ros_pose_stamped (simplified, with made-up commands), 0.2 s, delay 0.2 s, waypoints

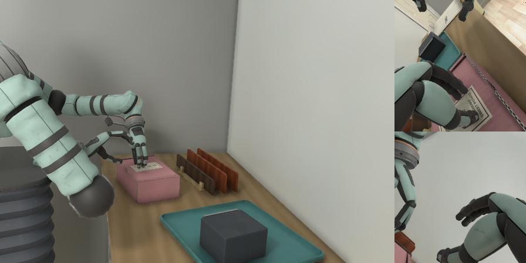R 369 -43 1016, 87 -9 -48, 48 -3 88, 50, tips 13 8 105, 18 71 105, 3 71 105. L 450 45 941, 3 -5 -100, 4 100 -5, 28, tips 13 -19 105, 18 -59 105, 3 -60 105. Base. Camera -22 -1098 1371, 50 83 -25, 86 -50 5
right_pose: {position: {x: 0.3695, y: -0.0431, z: 1.0161}, orientation: {x: 0.632, y: 0.584, z: 0.338, w: 0.382}}
right_gripper: {position: 0.0500}
right_thumb: {thumb_x: 0.0130, thumb_y: 0.0082, thumb_z: 0.1046}
right_index: {index_x: 0.0177, index_y: 0.0705, index_z: 0.1050}
right_middle: {middle_x: 0.0031, middle_y: 0.0710, middle_z: 0.1055}
left_pose: {position: {x: 0.4500, y: 0.0450, z: 0.9413}, orientation: {x: 0.018, y: 0.999, z: -0.027, w: 0.016}}
left_gripper: {position: 0.0279}
left_thumb: {thumb_x: 0.0127, thumb_y: -0.0190, thumb_z: 0.1046}
left_index: {index_x: 0.0179, index_y: -0.0593, index_z: 0.1054}
left_middle: {middle_x: 0.0034, middle_y: -0.0598, middle_z: 0.1050}
base: {forward: 0.0000, left: 0.0000, turn_left: 0.000}

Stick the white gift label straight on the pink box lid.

right_pose: {position: {x: 0.3690, y: -0.0433, z: 1.0164}, orientation: {x: 0.629, y: 0.583, z: 0.342, w: 0.385}}
right_gripper: {position: 0.0503}
right_thumb: {thumb_x: 0.0131, thumb_y: 0.0079, thumb_z: 0.1046}
right_index: {index_x: 0.0176, index_y: 0.0707, index_z: 0.1050}
right_middle: {middle_x: 0.0031, middle_y: 0.0712, middle_z: 0.1055}
left_pose: {position: {x: 0.4445, y: 0.0436, z: 0.9313}, orientation: {x: 0.018, y: 0.999, z: 0.020, w: 0.018}}
left_gripper: {position: 0.0283}
left_thumb: {thumb_x: 0.0129, thumb_y: -0.0191, thumb_z: 0.1046}
left_index: {index_x: 0.0179, index_y: -0.0604, index_z: 0.1054}
left_middle: {middle_x: 0.0034, middle_y: -0.0600, middle_z: 0.1050}
